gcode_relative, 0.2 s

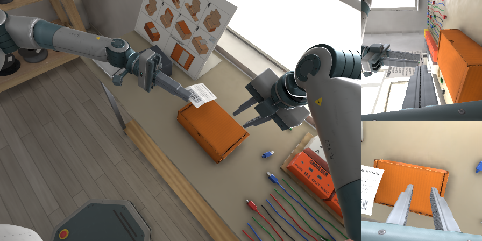R 722 -56 161, 7 21 -98, -2 -98 -21, 35. L 649 108 155, 28 -96 -9, -14 6 -99, 0. Base. Camera 389 -88 601, 37 29 -88, 74 -67 9

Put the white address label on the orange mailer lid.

T1 G91 G1 X0.5 Y-0.1 Z-0.2 A-0.1 B0.2 C-0.1 S34.9
T2 G91 G1 X4.2 Y-43.3 Z-1.0 A-0.4 B1.0 C0.5 S0.4
